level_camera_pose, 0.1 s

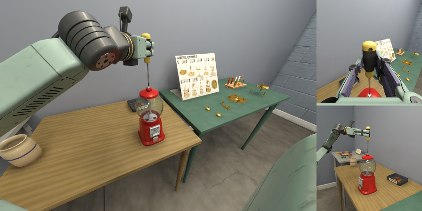R -46 40 451, 29 11 95, 95 1 -30, 31. Base. Camera 521, 0 55 84, 100 0 0
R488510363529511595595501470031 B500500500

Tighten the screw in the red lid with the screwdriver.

R488510363514511598599501486019
